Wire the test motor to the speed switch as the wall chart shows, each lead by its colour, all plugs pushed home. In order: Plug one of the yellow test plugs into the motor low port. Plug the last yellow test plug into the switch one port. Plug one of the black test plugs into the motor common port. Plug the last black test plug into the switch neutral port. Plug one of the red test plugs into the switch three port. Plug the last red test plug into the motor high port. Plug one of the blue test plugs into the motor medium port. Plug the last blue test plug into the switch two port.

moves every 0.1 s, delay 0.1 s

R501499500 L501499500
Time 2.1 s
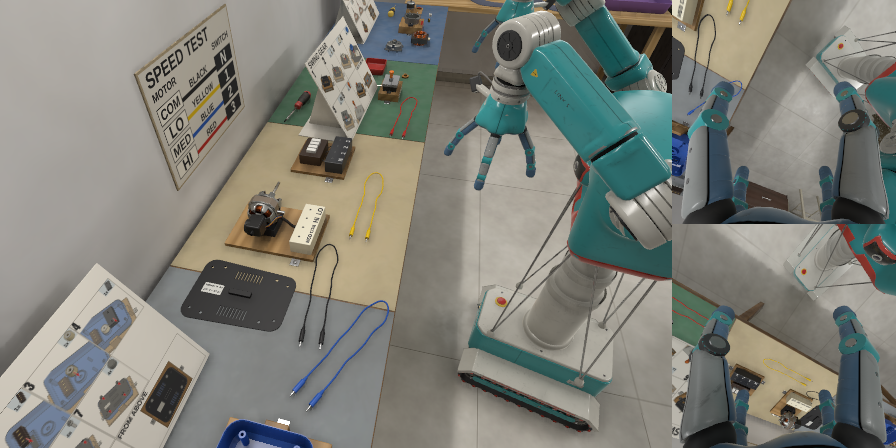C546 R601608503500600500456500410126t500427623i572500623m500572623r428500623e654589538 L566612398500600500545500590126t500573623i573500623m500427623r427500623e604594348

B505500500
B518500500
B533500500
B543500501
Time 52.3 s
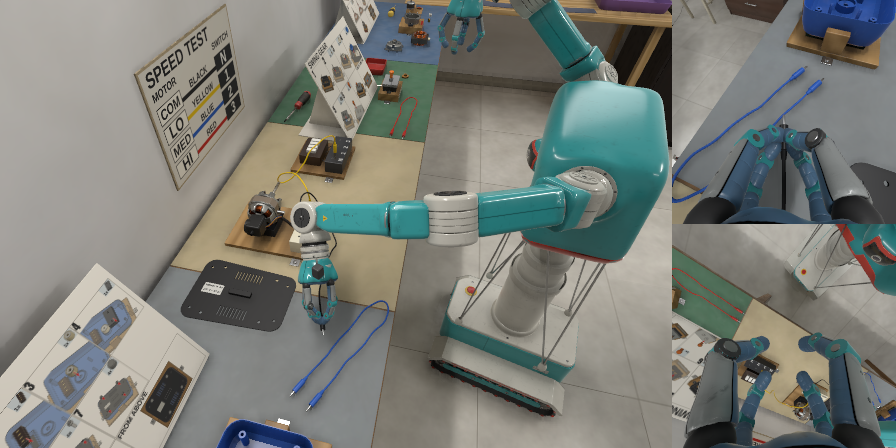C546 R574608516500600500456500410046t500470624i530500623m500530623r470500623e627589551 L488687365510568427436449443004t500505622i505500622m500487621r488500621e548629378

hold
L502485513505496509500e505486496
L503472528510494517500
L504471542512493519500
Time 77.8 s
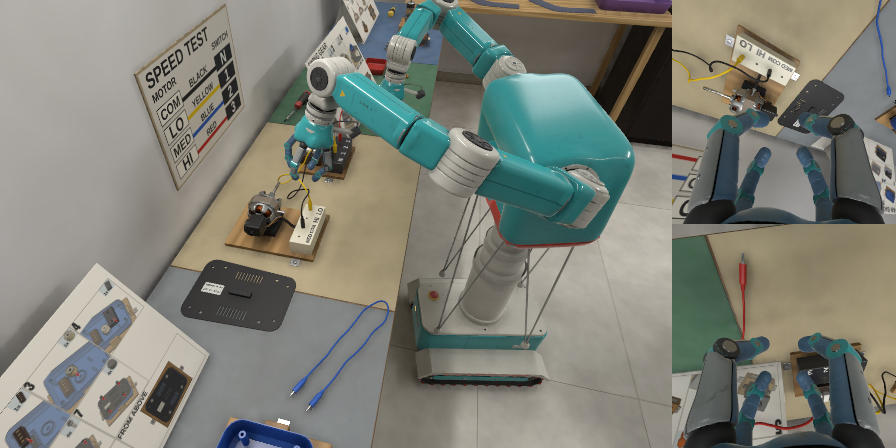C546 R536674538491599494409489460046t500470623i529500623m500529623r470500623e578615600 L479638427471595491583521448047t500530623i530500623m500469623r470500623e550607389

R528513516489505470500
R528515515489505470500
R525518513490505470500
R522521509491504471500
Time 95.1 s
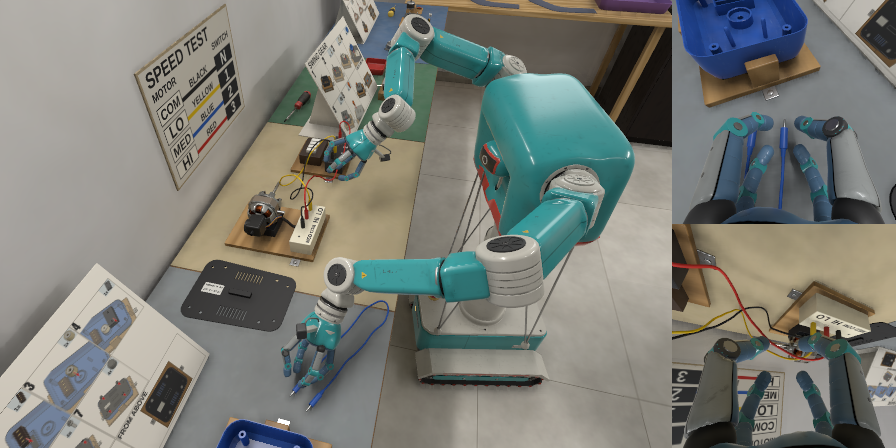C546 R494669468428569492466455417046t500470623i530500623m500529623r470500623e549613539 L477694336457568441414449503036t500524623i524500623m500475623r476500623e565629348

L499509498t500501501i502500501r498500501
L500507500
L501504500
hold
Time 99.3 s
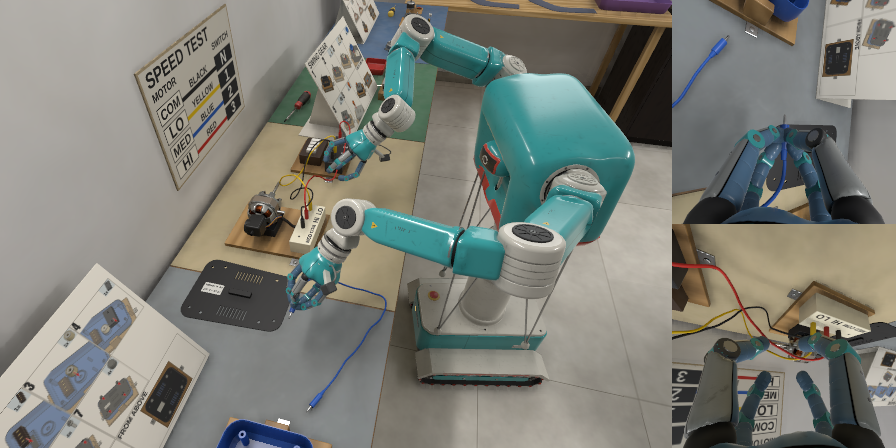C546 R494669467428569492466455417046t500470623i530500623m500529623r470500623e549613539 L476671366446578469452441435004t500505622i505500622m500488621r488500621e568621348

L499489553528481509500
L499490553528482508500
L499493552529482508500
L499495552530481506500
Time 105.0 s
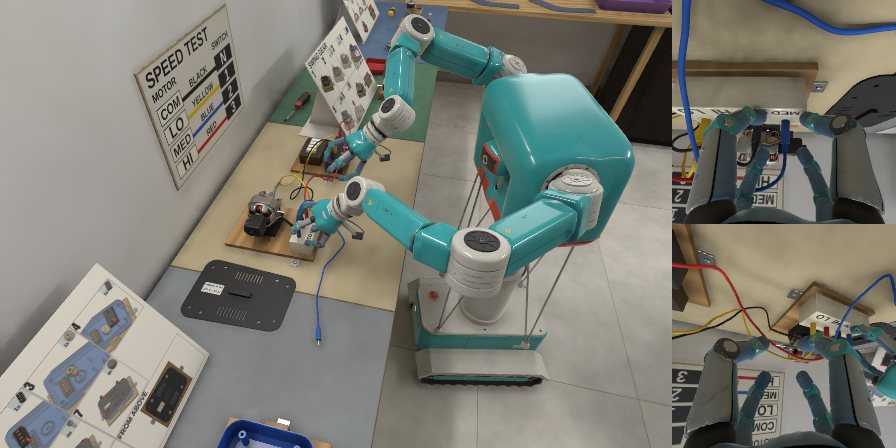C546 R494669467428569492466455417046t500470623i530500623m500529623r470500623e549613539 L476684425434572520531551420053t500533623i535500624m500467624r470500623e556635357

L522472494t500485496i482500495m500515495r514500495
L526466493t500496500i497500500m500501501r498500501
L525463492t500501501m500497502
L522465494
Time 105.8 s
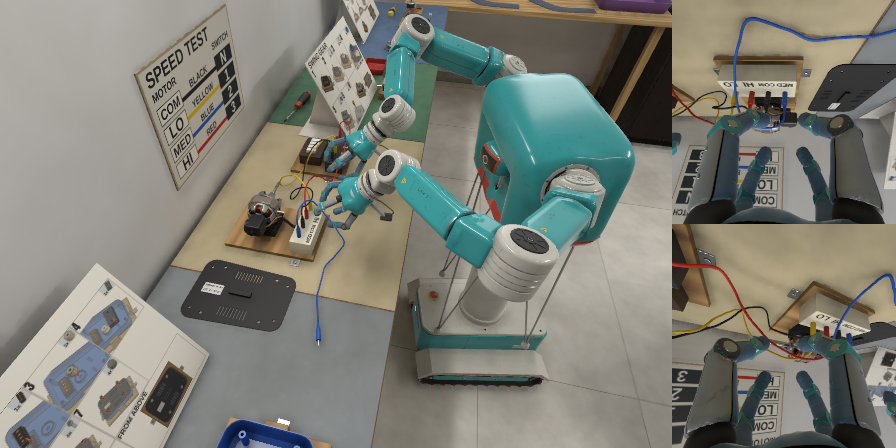C546 R494669467428569492466455417046t500470623i530500623m500529623r470500623e549613539 L491664420434572520531551420046t500530624i530500623m500471624r470500623e566624348

R498491513500501498500 L499504483489504497500
R493483528499502496500 L498510466477509493500
R489477540499503493500 L497512460471512489500
R487475546500504490500 L497511461469513487500e495492508
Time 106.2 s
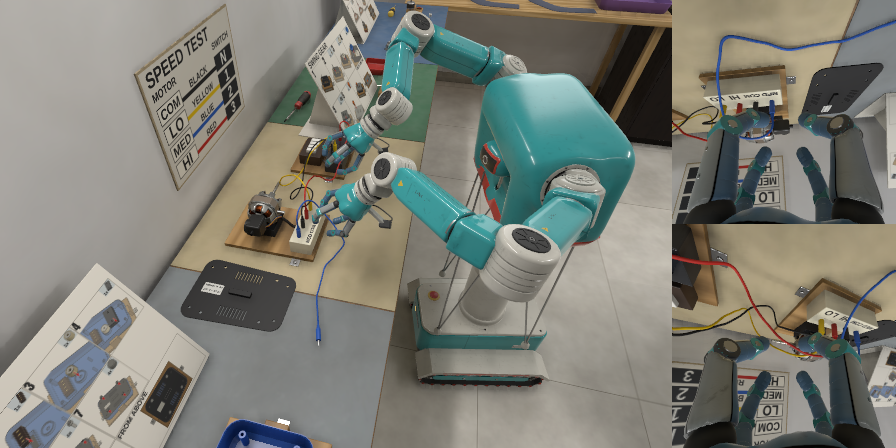C546 R493665473430571493464456418046t500470623i530500623m500529623r470500623e549612545 L490667413439578512528535411046t500530624i530500623m500471624r470500623e567623348

R486473549500505488500 L497510463469515485500e492492511
R487473549500506487500 L497509465470516484500e489494514
R486472549500506486500 L496509466471516482500
R486473549500506486500 L497509467471516480500
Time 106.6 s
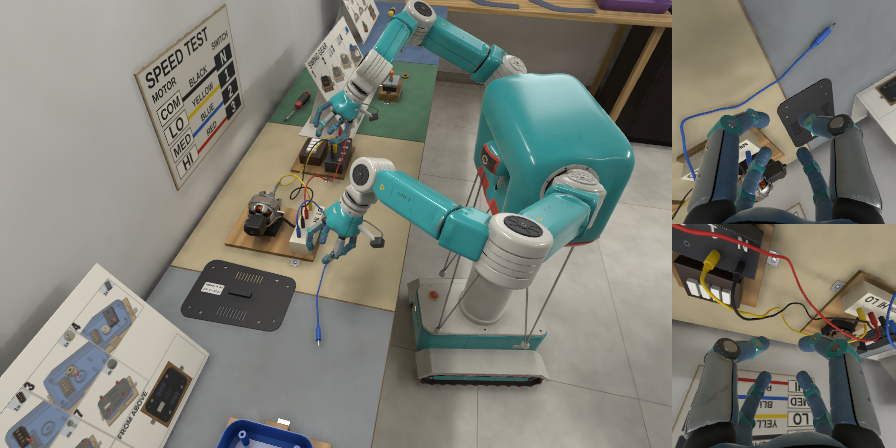C546 R487655494443582497450463421046t500470623i530500623m500529623r470500623e553609558 L489672396457589485509487401046t500530624i530500623m500471624r470500623e564620352

R486473550500507486500e505495508 L497510469472517478500
R487473550501507488500 L497511470474517477500
R487473547502505490500 L498511471475516475500
R488476543501504492500 L498513472476515473500
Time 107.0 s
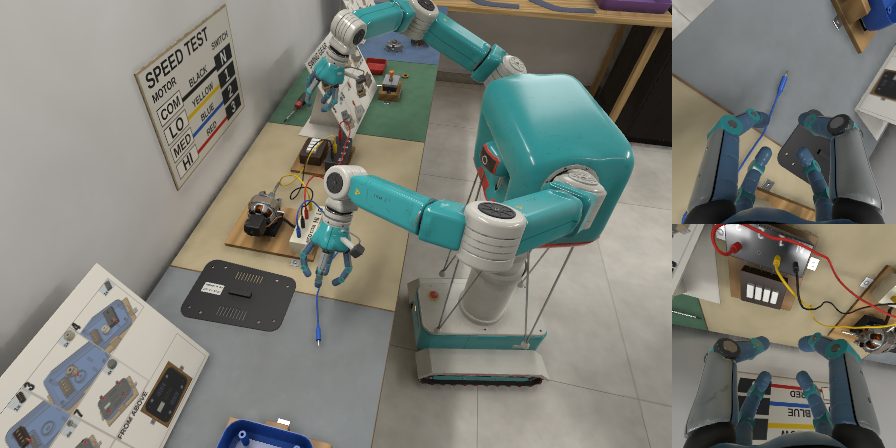C546 R481644516461592501437474427046t500470623i530500623m500529623r470500623e555607562 L488677382478587456475452416046t500530624i530500623m500471624r470500623e557621360

R493485526 L498516475478514473500
R499494509501501499500 L499520478480513473500
L500523483486509481500
L501524488493505491500
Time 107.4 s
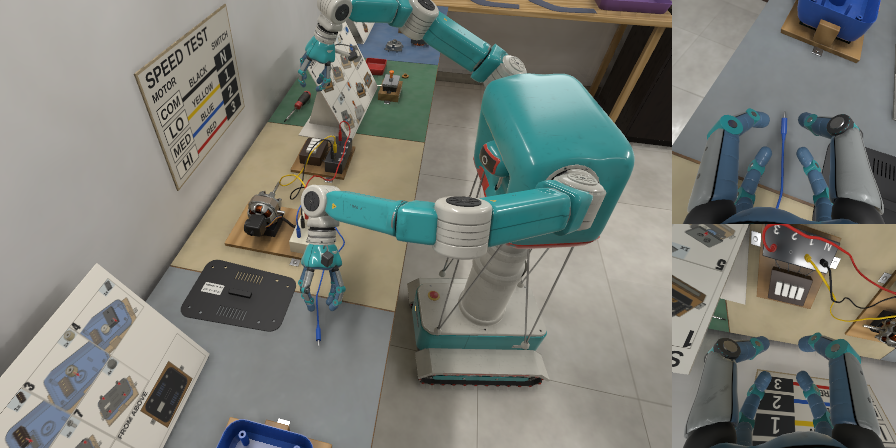C546 R478638528468595503432480429046t500470623i530500623m500529623r470500623e555607562 L487684370500573431438446443046t500530624i530500623m500471624r470500623e549627371

L501515493498502497500
L501505498
hold
hold
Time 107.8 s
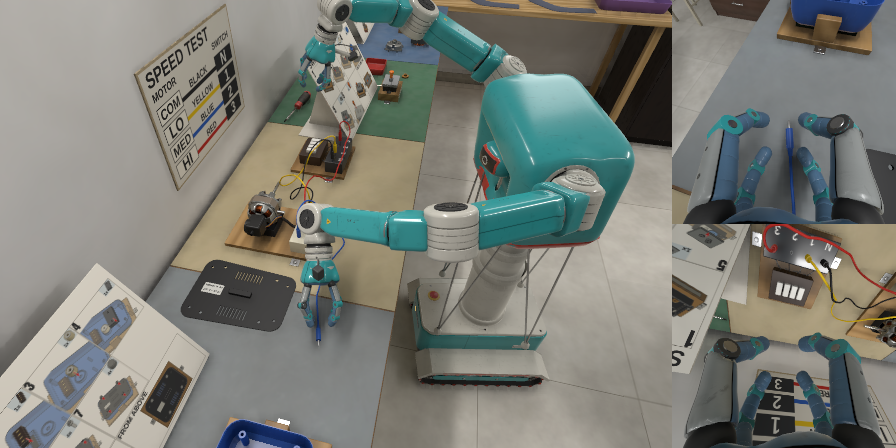C546 R478638528468595504432480429046t500470623i530500623m500529623r470500623e555607561 L487691366503568427431449449046t500530624i530500623m500471624r470500623e547632373

hold
hold
L497505498500498500500t500494500i495500500m500506500r506500500
L494512496500496500500
L496514496i495500500
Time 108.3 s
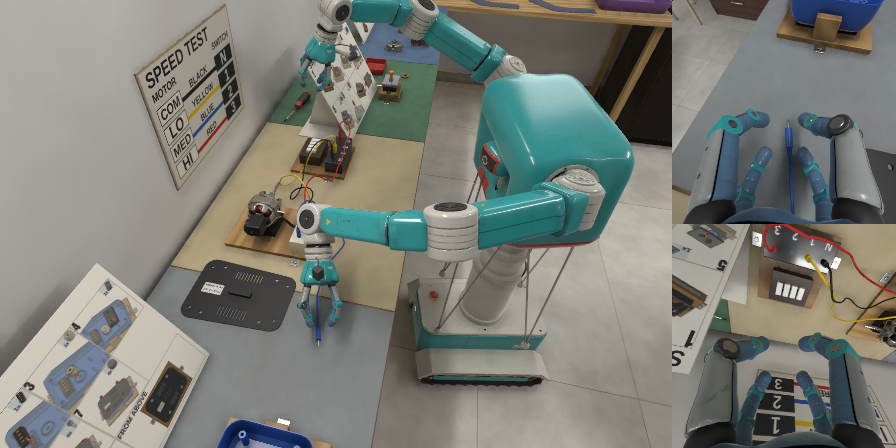C546 R478638528468595504432480429046t500470623i530500623m500529623r470500623e555607561 L487692366504568427432449448044t500529624i529500623m500471624r471500623e547633373

L499510497t500496498i495500498m500506498r505500498e498506503
L501507498t500499500i498500500m500501500r502500500e499503502
L501505499e498503502
L501503500
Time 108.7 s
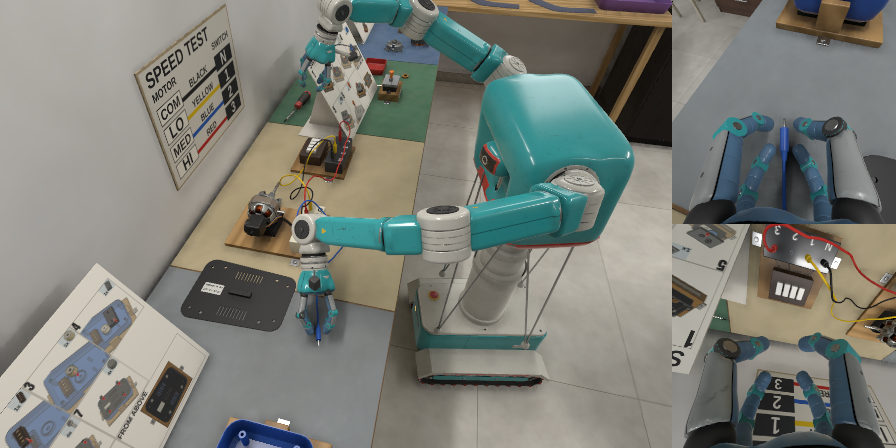C546 R478638528468595504432480429046t500470623i530500623m500529623r470500623e555607561 L485697365505568427433449447031t500523623i523500622m500478623r477500623e545636375

Lm500499500r499500500
hold
L501500500
Lt500495500i496500500m500503501r503500501
L501501500t500494500i495500500m500504501
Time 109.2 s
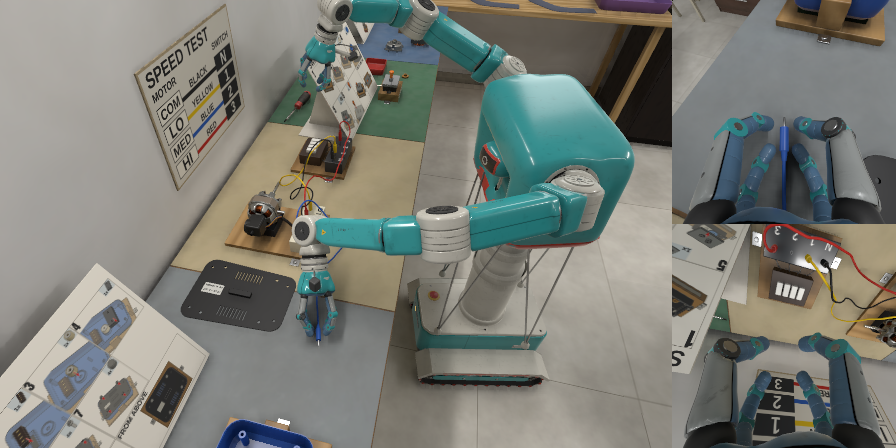C546 R478638528468595504432480429046t500470623i530500623m500529623r470500623e555607561 L485698365505568427433448447032t500523623i524500623m500478623r478500623e545637376

L501502500t500494500i495500500m500505500r504500500
L501502499t500494500i495500500m500506500r505500500
L501502499t500494500i495500500m500506500r505500500
L501502499t500494500i495500500m500505500
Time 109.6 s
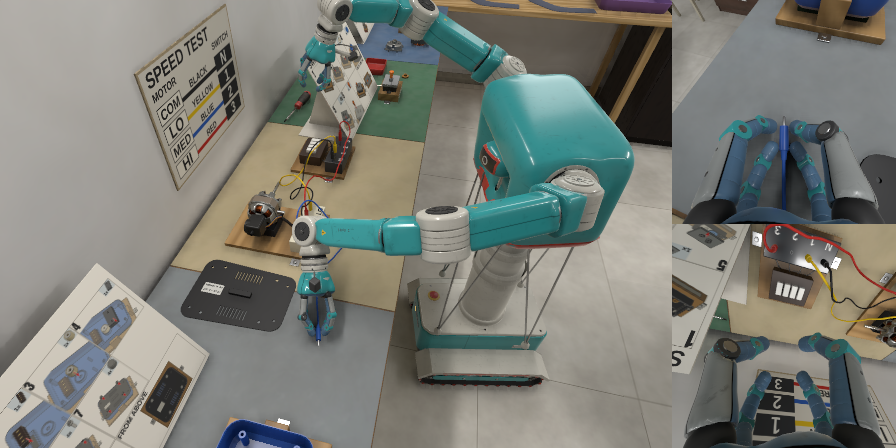C546 R478638528468595504432480429046t500470623i530500623m500529623r470500623e555607561 L485699365505568427433448447018t500515624i518500623m500484623r483500623e545637376

L501503500t500494500i494500500m500500499r499500501
Lt500494499i494500499m500499499r498500500
L502503499t500494499i494500499r498500500
Lt500495500i494500500
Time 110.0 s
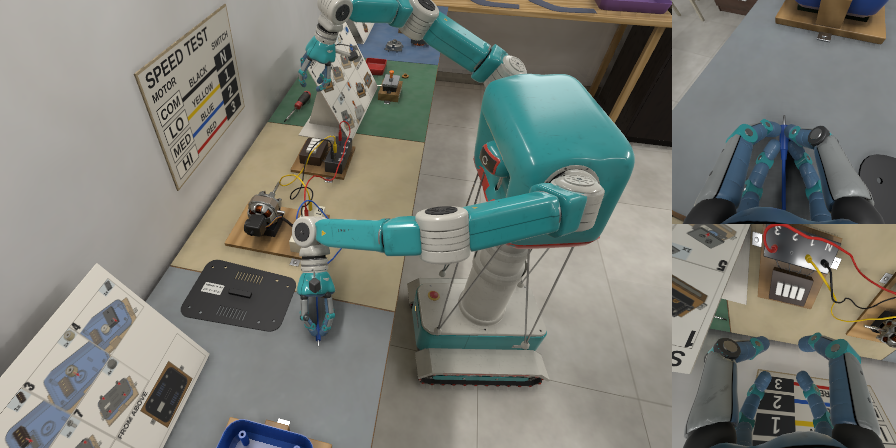C546 R478638528468595504432480429046t500470623i530500623m500529623r470500623e555607561 L485699365505568427433448447010t500509623i513500623m500485623r485500623e545638376

L502503500t500496500m500498501
Lt500497500i495500500
Lt500498499i494500499
Lt500490494i485500491m500511495r510500495
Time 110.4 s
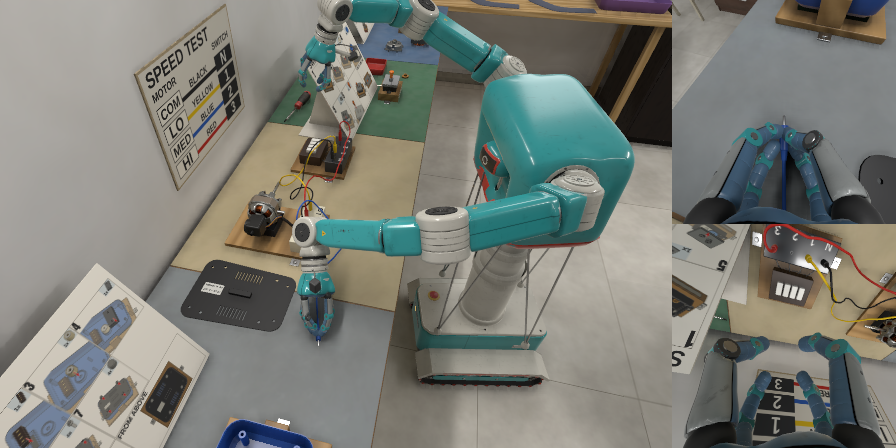C546 R478638528468595504432480429046t500470623i530500623m500529623r470500623e555607561 L485699365505568427433448447006t500505624i509500624m500485622r485500622e545638376

Lt500482487i475500480m500522486r522500487
Lt500477482i468500472m500529479r529500480
L501501500r527500481
L501497500t500480484i470500474
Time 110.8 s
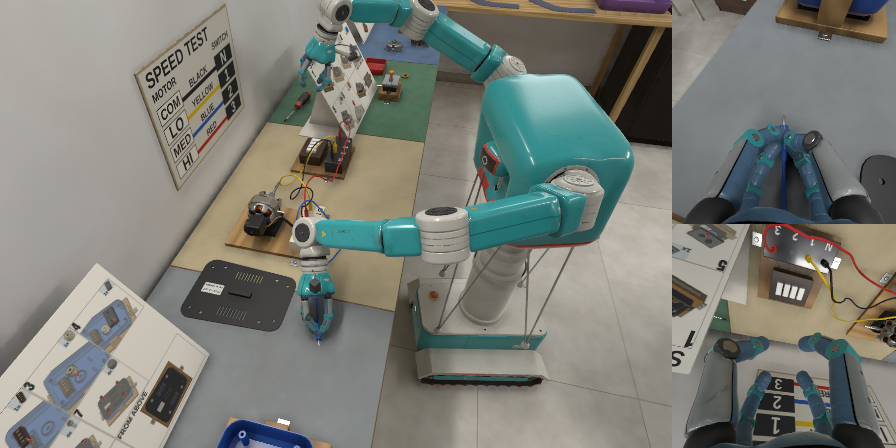C546 R478638528468595504432480429046t500470623i530500623m500529623r470500623e555607561 L485700365505568427433448447001t500502622i507500623m500488621r488500621e545638376

L501492500
L501483500t500483487i473500478m500524483r523500484
L501476500t500487491i478500483m500519488r517500489
L501472500
